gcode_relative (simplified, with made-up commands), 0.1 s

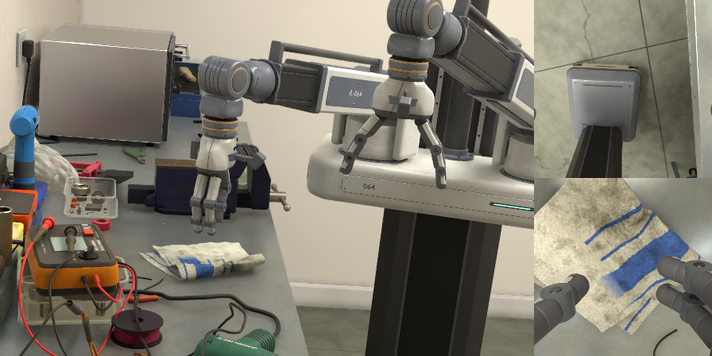R 512 -403 987, 1 0 -100, 100 -8 1, 50, tips 0 -34 145, 12 33 147, -12 33 147. L 549 -109 1123, 0 0 -100, 0 -100 0, 126, tips 0 75 145, 12 -74 147, -12 -74 147. Camera 1917 -73 1456, -95 -16 -26, -19 98 9

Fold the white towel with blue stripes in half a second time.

T1 G91 G1 X-2.3 Y-2.5 Z0.4 A0.0 B0.0 C-4.0 S50.3
